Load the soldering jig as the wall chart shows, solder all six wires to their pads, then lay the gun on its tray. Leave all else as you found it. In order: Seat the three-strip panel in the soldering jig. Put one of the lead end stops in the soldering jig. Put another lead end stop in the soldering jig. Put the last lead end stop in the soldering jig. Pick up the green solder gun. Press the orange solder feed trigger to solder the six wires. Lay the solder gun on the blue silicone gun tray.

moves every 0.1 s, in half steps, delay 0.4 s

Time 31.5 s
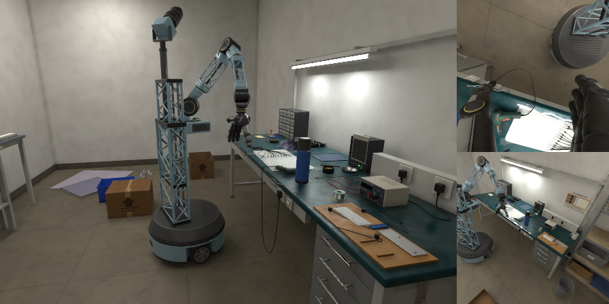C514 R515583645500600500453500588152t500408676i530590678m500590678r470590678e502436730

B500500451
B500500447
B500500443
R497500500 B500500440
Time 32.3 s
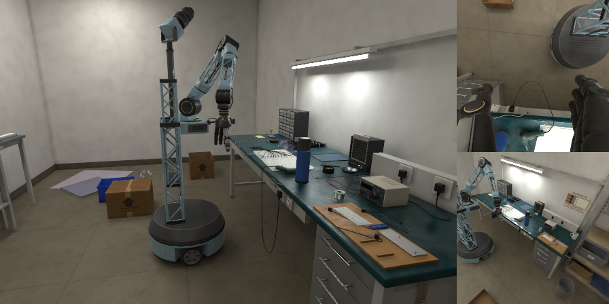C514 R486583620500600500480500598152t500408676i530590678m500590678r470590678e497436705

B500500425
B500500423
B500500422
B500500420
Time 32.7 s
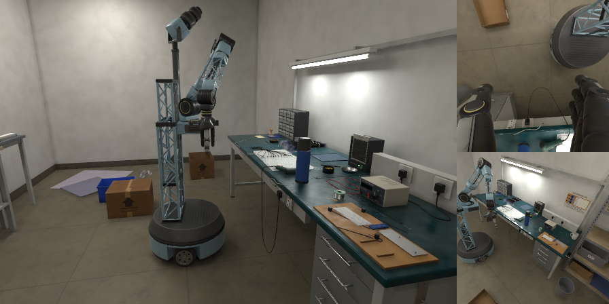C514 R462583608500600500500500600152t500408676i530590678m500590678r470590678e490436689

B500500419
B500500418
B500500417
B500500416
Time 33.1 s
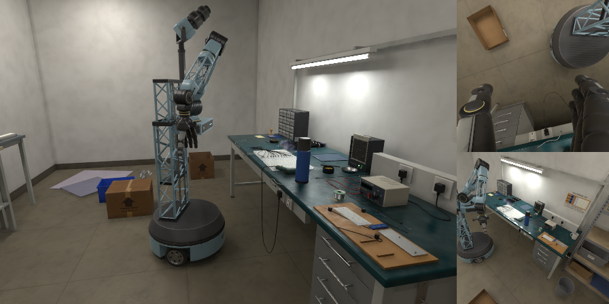C514 R431583600500600500523500597152t500408676i530590678m500590678r470590678e478436672

B500500416
B500500416
B500500417
B500500418
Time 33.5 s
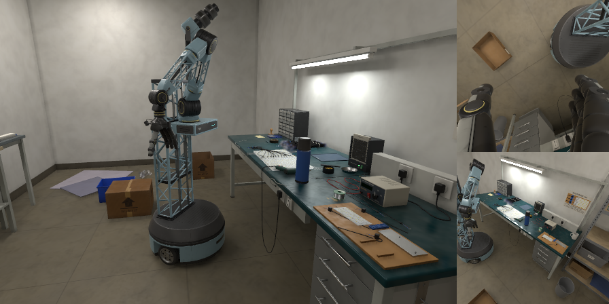C514 R398583600500600500547500589152t500408676i530590678m500590678r470590678e461436659

B500500418
B500500419
B500500421
B500500423
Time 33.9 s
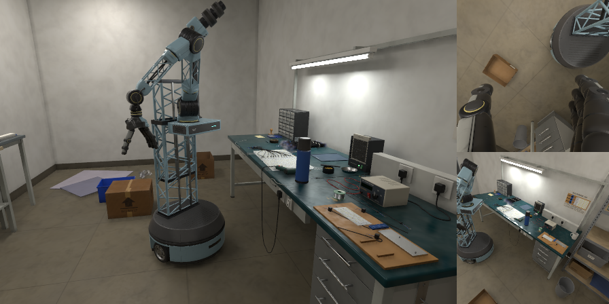C514 R366583608500600500567500574152t500408676i530590678m500590678r470590678e441436649

B500500425
B500500427
B500500429
B500500432
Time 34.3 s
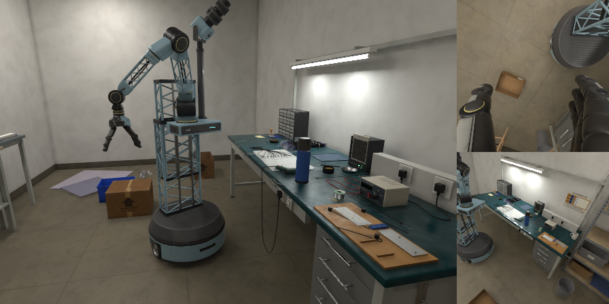C514 R338583623500600500583500557152t500408676i530590678m500590678r470590678e421436645

B500500436
B500500439
B500500442
B500500445
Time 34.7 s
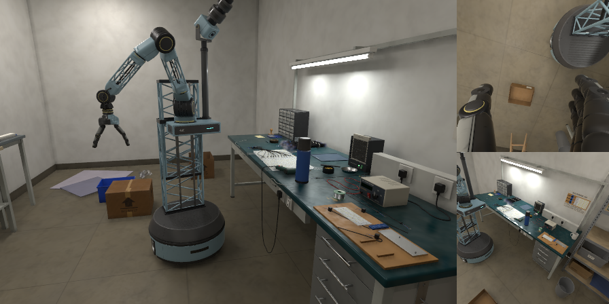C514 R316583641500600500593500538152t500408676i530590678m500590678r470590678e402436646

B500500449
B500500453
B500500458
R501500499 B500500462
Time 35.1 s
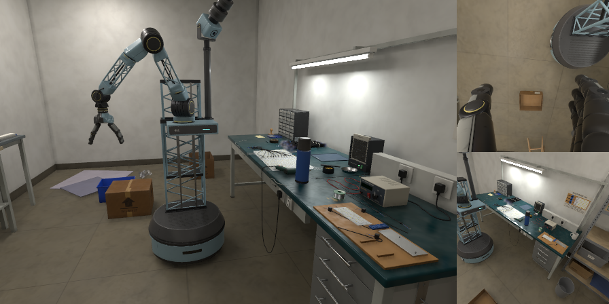C514 R302583660500600500598500521152t500408676i530590678m500590678r470590678e387436649

B500500466
B500500471
B500500476
B500500480
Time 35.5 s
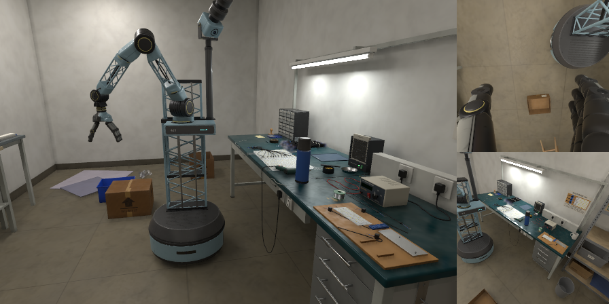C514 R293583675500600500600500508152t500408676i530590678m500590678r470590678e376436654

B500500484
R500498497 B500500489
hold
B502500500
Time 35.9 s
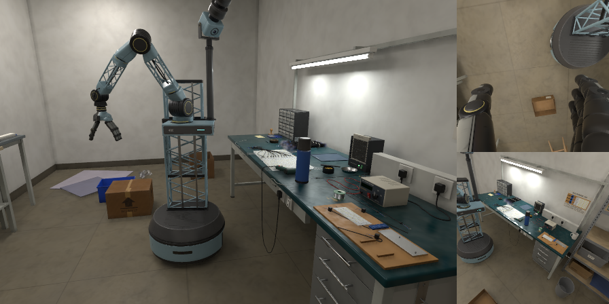C514 R289583684500600500600500501152t500408676i530590678m500590678r470590678e370436657

B506500504
B513500508
B520500512
B527500516
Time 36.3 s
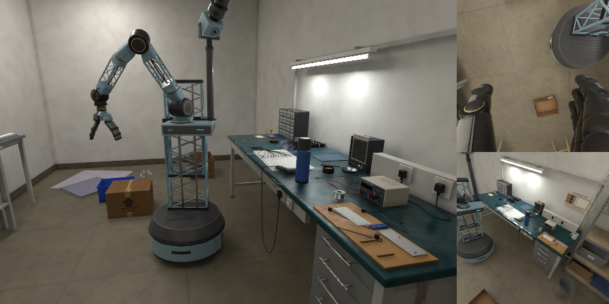C514 R288583686500600500600500499152t500408676i530590678m500590678r470590678e369436657

B533501520
R501500498 B539501524
B545501526
B551501529
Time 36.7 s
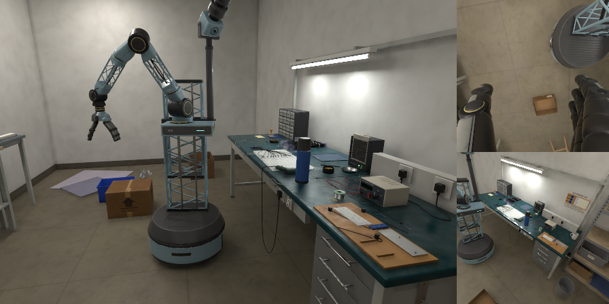C514 R290583674500600500600500502152t500408676i530590678m500590678r470590678e372436648

B556502533
R501500498 B560502536
B564502537
B568502539
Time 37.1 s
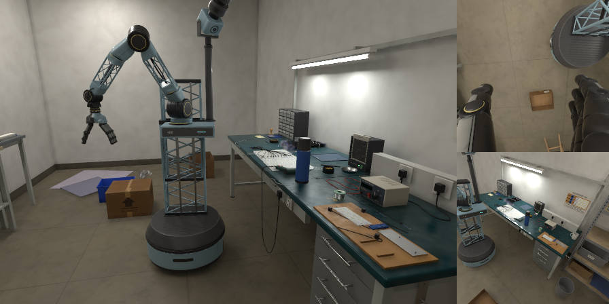C514 R295583646500600500600500510152t500408676i530590678m500590678r470590678e379436626

R501500499 B570503541
B572503543
B574503542
B574503542
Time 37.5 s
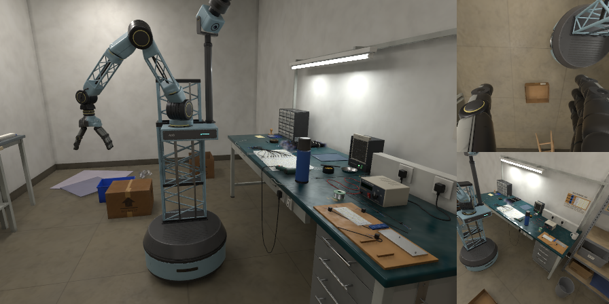C514 R307583606500600500598500521152t500408676i530590678m500590678r470590678e393436596

B574503543
B573503543
B572503542
B570503540
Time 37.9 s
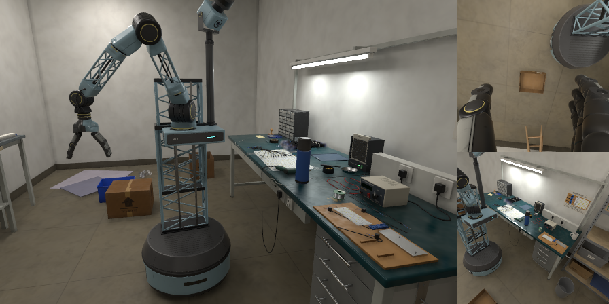C514 R326583562500600500594500533152t500408676i530590678m500590678r470590678e412436563

B568503539
B564503537
B560502534
B556502530
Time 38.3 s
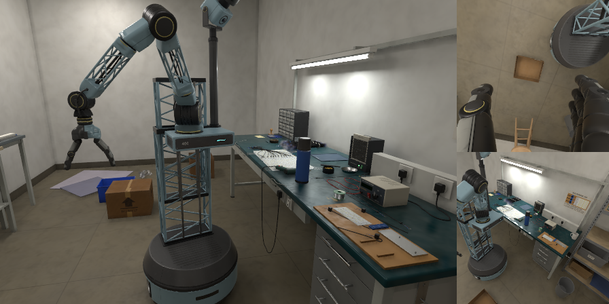C514 R351583521500600501589500545152t500408676i530590678m500590678r470590678e436436533

B551502529
B545502526
B539501522
B533501518
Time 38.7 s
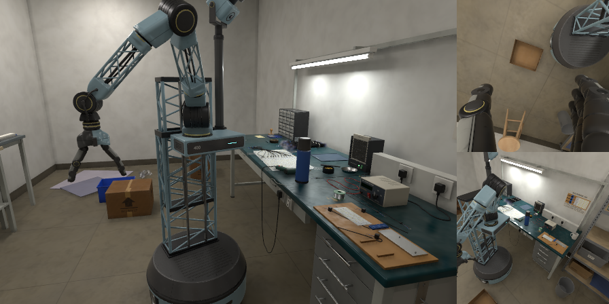C514 R375583490500600501584500554152t500408676i530590678m500590678r470590678e458436511

R497500503 B527501515
B520501511
B513501507
hold
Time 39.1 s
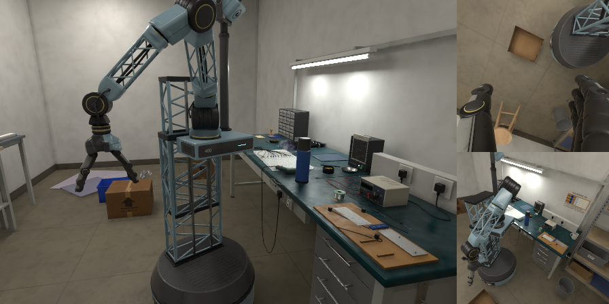C514 R393583470500600501580500560152t500408676i530590678m500590678r470590678e474436497

hold
hold
hold
hold
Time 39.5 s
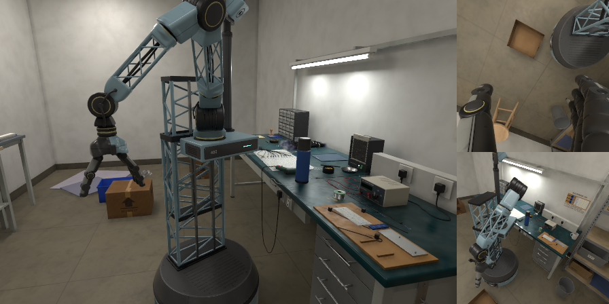C514 R399583464500600501579500562152t500408676i530590678m500590678r470590678e480436492

hold
hold
hold
hold
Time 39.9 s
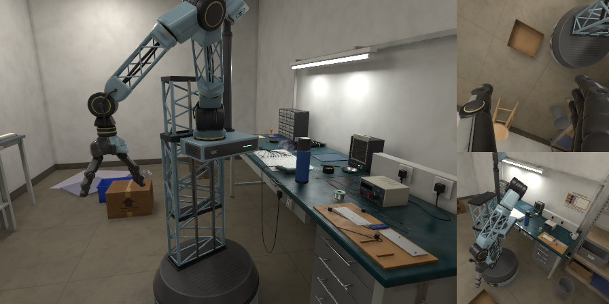C514 R399583465500600500579500562152t500408676i530590678m500590678r470590678e480436493

hold
hold
hold
hold
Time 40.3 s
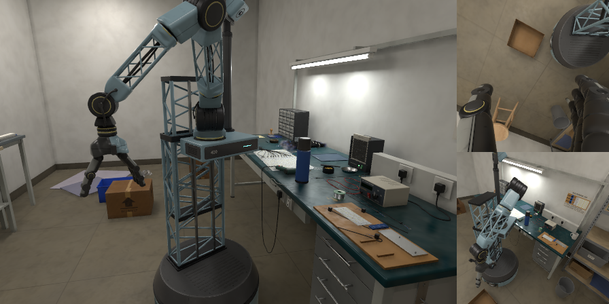C514 R399583464500600500579500562152t500408676i530590678m500590678r470590678e480436493

hold
hold
hold
hold
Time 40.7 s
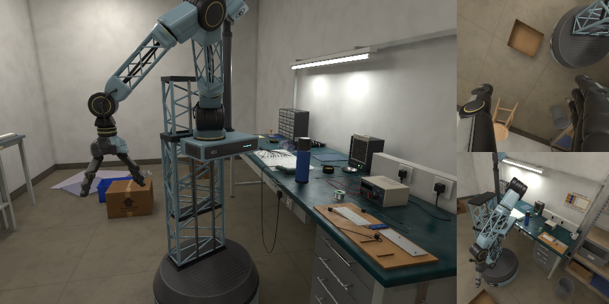C514 R399583464500600500579500562152t500408676i530590678m500590678r470590678e480436493

hold
hold
hold
hold
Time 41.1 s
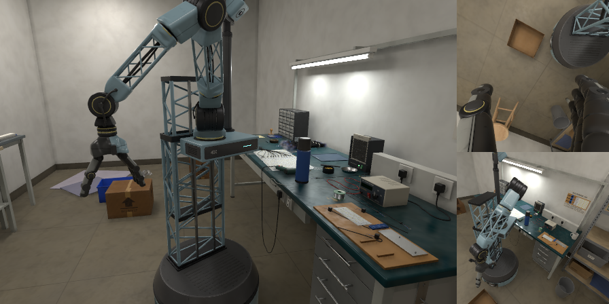C514 R399583464500600500579500562152t500408676i530590678m500590678r470590678e480436493

hold
hold
hold
hold
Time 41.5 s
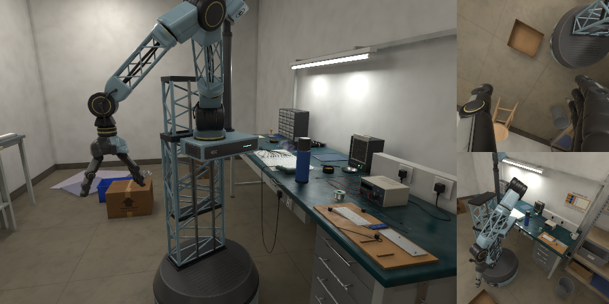C514 R399583464500600500579500562152t500408676i530590678m500590678r470590678e480436493

hold
hold
hold
hold
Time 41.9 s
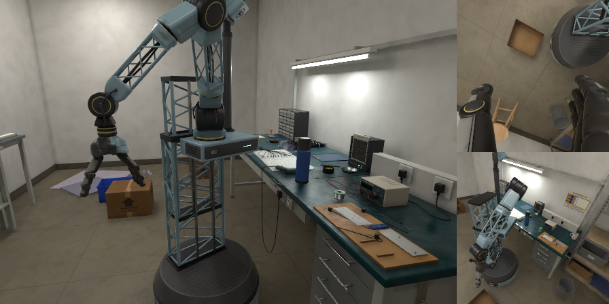C514 R399583464500600500579500562152t500408676i530590678m500590678r470590678e480436493

hold
hold
hold
hold
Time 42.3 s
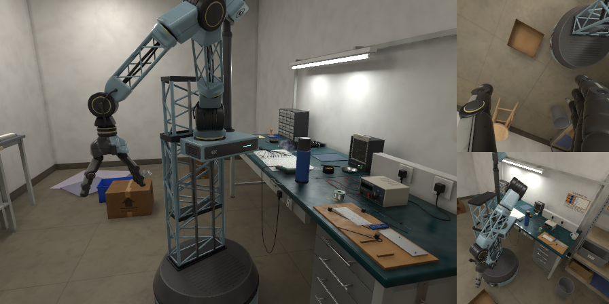C514 R399583465500600500579500562152t500408676i530590678m500590678r470590678e480436493

hold
hold
hold
hold
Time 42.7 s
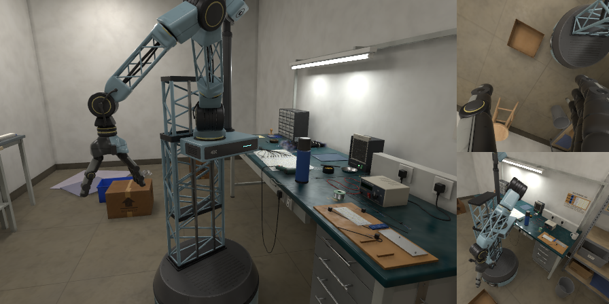C514 R399583465500600500579500562152t500408676i530590678m500590678r470590678e480436493

hold
hold
hold
hold
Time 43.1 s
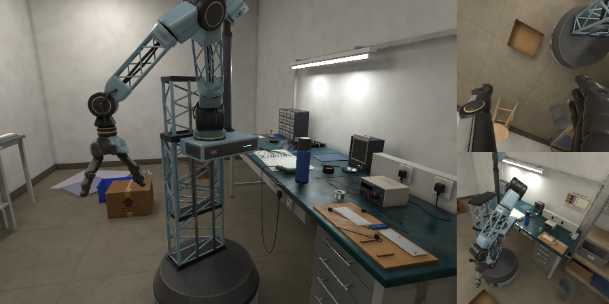C514 R399583465500600500579500562152t500408676i530590678m500590678r470590678e480436493

hold
hold
hold
hold
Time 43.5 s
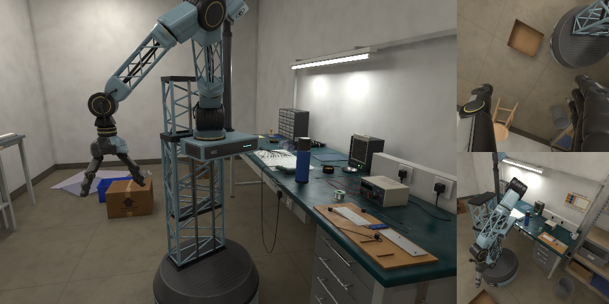C514 R399583465500600500579500562152t500408676i530590678m500590678r470590678e480436493

hold
hold
hold
hold
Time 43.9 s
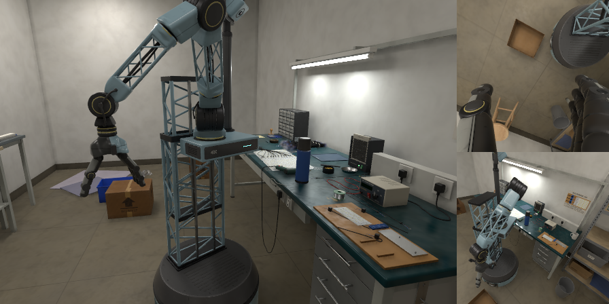C514 R399583465500600500579500562152t500408676i530590678m500590678r470590678e480436493

hold
hold
hold
hold
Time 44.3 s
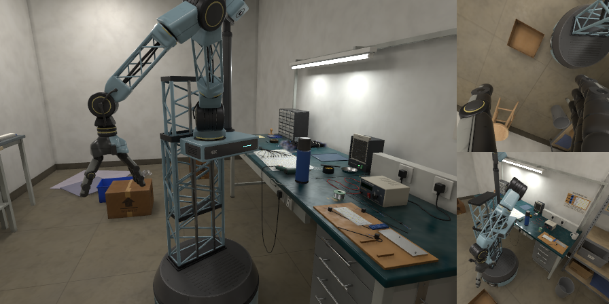C514 R399583465500600500579500562152t500408676i530590678m500590678r470590678e480436493

hold
hold
hold
hold
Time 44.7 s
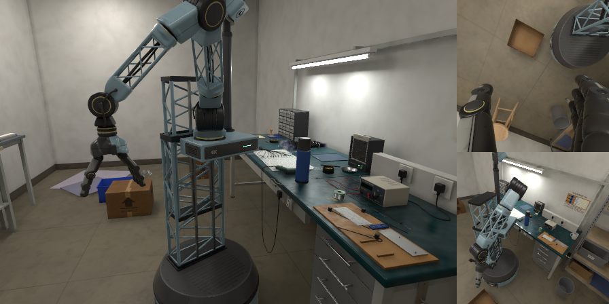C514 R399583465500600500579500562152t500408676i530590678m500590678r470590678e480436493

hold
hold
hold
hold
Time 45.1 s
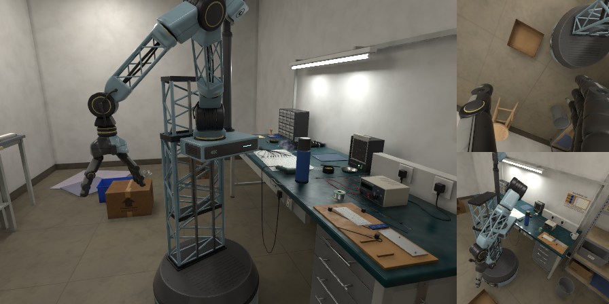C514 R399583465500600500579500562152t500408676i530590678m500590678r470590678e480436493

hold
hold
hold
hold
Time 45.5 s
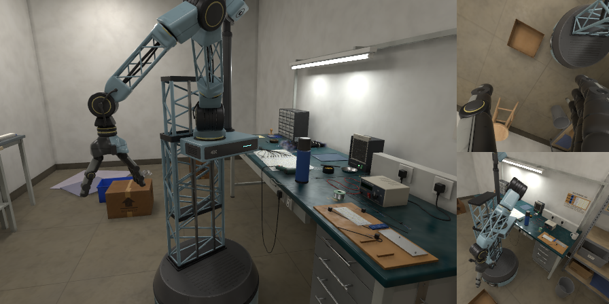C514 R399583465500600500579500562152t500408676i530590678m500590678r470590678e480436493

hold
hold
hold
hold
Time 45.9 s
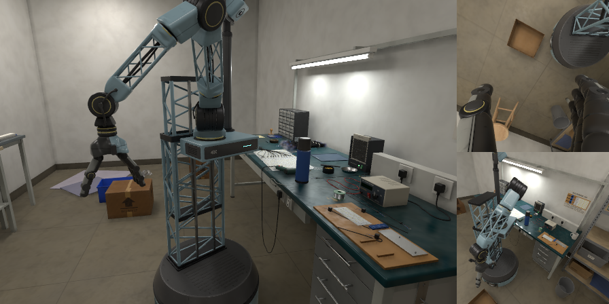C514 R399583465500600500579500562152t500408676i530590678m500590678r470590678e480436493

hold
hold
hold
hold
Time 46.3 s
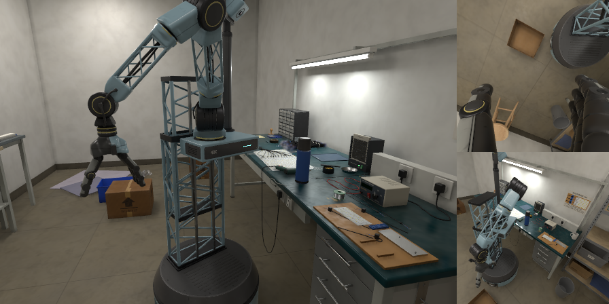C514 R399583465500600500579500562152t500408676i530590678m500590678r470590678e480436493

hold
hold
hold
hold
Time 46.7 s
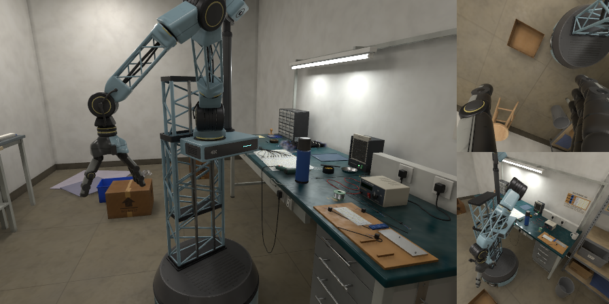C514 R399583465500600500579500562152t500408676i530590678m500590678r470590678e480436493

hold
hold
hold
hold
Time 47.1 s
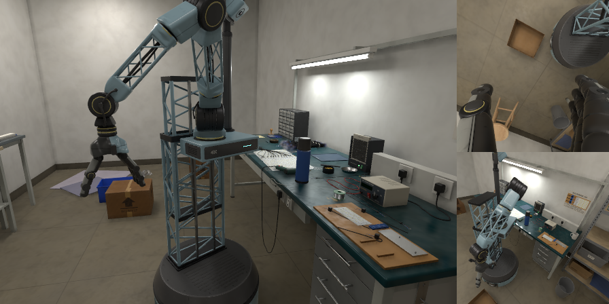C514 R399583465500600500579500562152t500408676i530590678m500590678r470590678e480436493

hold
hold
hold
hold
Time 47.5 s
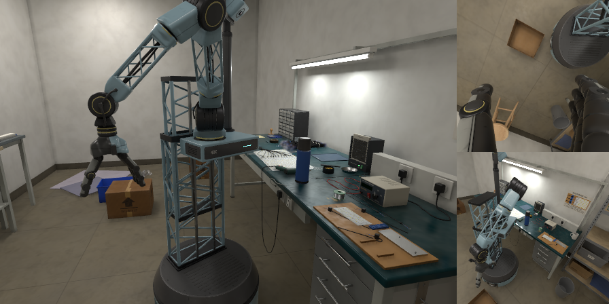C514 R399583465500600500579500562152t500408676i530590678m500590678r470590678e480436493

hold
hold
hold
hold
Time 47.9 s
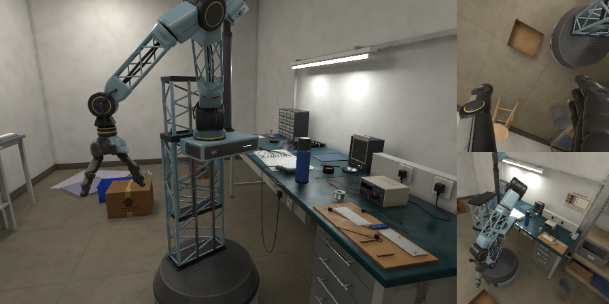C514 R399583465500600500579500562152t500408676i530590678m500590678r470590678e480436493

hold
hold
hold
hold
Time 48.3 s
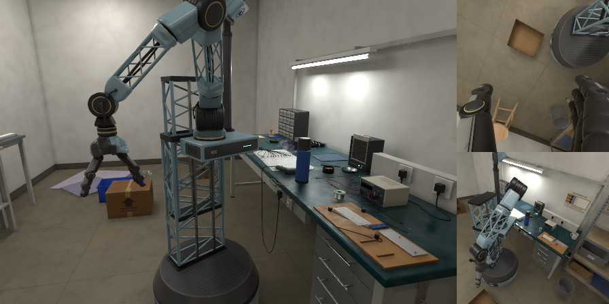C514 R399583465500600500579500562152t500408676i530590678m500590678r470590678e480436493

R516500504t500503500i500497500m500497500r500497500
R535500506t500506500i500494500m500494500r500494500
R562498511500502500500t500509500i500491500m500491500r500491500
R579498514t500510500i500490500m500490500r500490500
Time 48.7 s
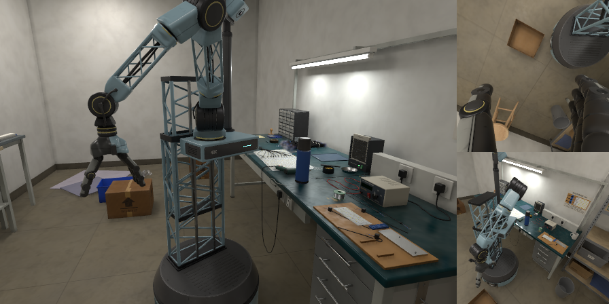C514 R399583465500600500579500562152t500408676i530590678m500590678r470590678e480436493

R597500517500502500500t500510499i500490499m500490499r500490499
R604500520500504500500t500508499i500490499m500490499r500490499e550470556
R606500519500504500500t500507500i500490500m500490500r500490500e541470563
R601500518502504499500t500506500i500490500m500490500r500490500e540474559
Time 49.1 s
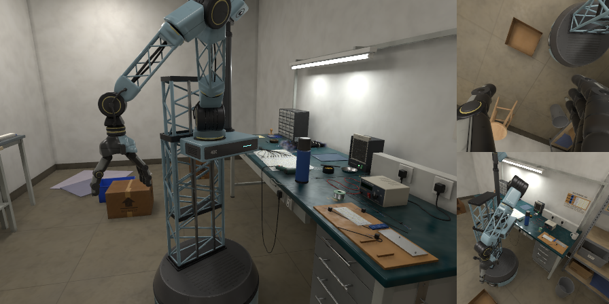C514 R410583466500600500579500561140t500417677i530580679m500580679r470580679e487433498

R599500517502504499500t500507500i500489500m500489500r500489500e543482554
R594500514499504498500t500508500i500488500m500488500r500488500e542484550
R590500515499504498500t500508499i500488500m500488500r500488500e539486549
R586500516t500509499i500489500m500489500r500489500e535488548
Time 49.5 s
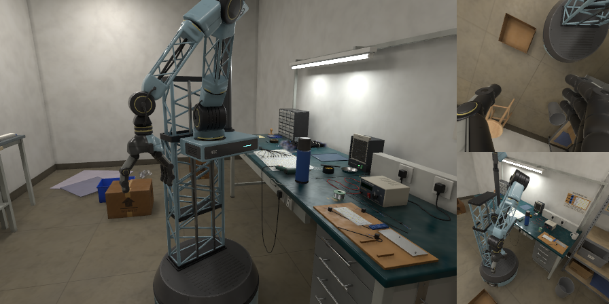C514 R432583470499600500581501559118t500426676i530567678m500567678r470567678e497427511

R586500514502504499500t500509500i500489500m500489500r500489500e535490548
R586498514500506500500t500510500i500490500m500490500r500490500e533492549
R586498514499504498500t500510500i500495500m500495500r500495500
R586500516499504498500t500511500i500496500m500496500r500496500
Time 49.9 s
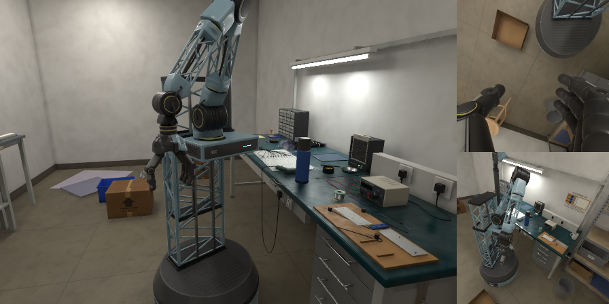C514 R452583473499600500583501556095t500435676i530553678m500553678r470553678e506423522

R586500514499504498500t500510500
R586500515500504500500t500501500i500499500m500499500r500499500
R586500516502504499500t500507500i500495500m500495500r500495500
R588500516501506498500t500502500i500499500m500499500r500499500
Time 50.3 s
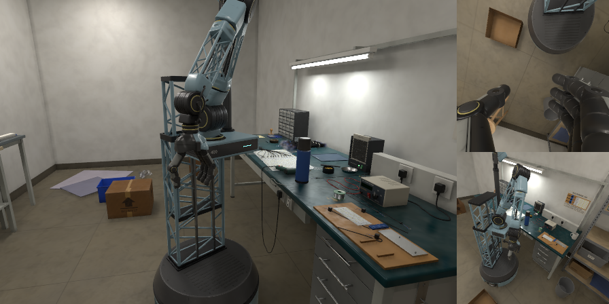C514 R473583477499600499585501553074t500447676i530544678m500544678r470544678e513422533

R590500515499506498500t500505500
R592500517499504498500e529502548
R599500517499504498500e529504548
R605498517499506498500e536510552
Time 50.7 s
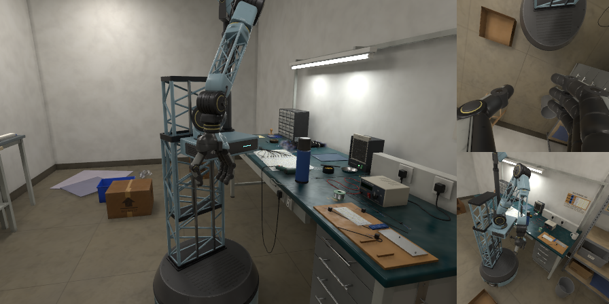C514 R489583480499600500587501550066t500452676i530542678m500542678r470542678e522422543

R610498520499508498500e543514554
R617500522499506498500e545518555
R621500521499506498500e545522555
R623500520501508498500e547526555
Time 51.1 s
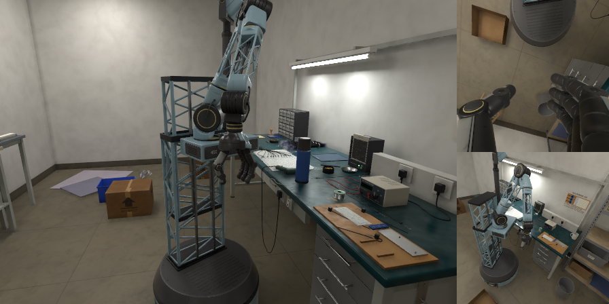C514 R510583483498600499589502546065t500454676i530543678m500542678r470542678e530424554

R625500522501508498500e547530553
R625500522499506498500e544532552
R623500522499506498500e544534550
R623502522501508498500e545536545
